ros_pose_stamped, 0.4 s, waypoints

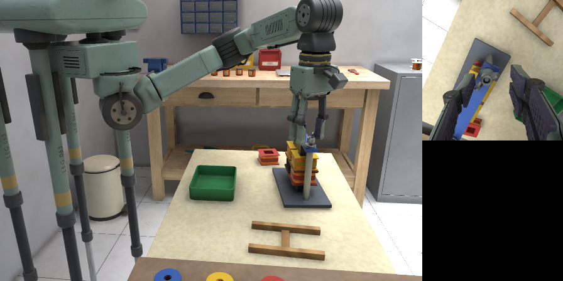R 748 3 180, 0 0 -100, -63 -78 0, 48. Base. Camera 886 -757 429, -42 84 -33, 90 44 -1
pose: {position: {x: 0.7479, y: 0.0029, z: 0.1802}, orientation: {x: 0.943, y: -0.332, z: 0.001, w: 0.001}}
gripper: {position: 0.0476}
base: {forward: 0.0000, left: 0.0000, turn_left: 0.000}

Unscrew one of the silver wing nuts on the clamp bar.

pose: {position: {x: 0.7542, y: 0.0082, z: 0.1762}, orientation: {x: 0.853, y: -0.522, z: -0.003, w: 0.001}}
gripper: {position: 0.0343}
base: {forward: 0.0000, left: -0.0002, turn_left: 0.000}
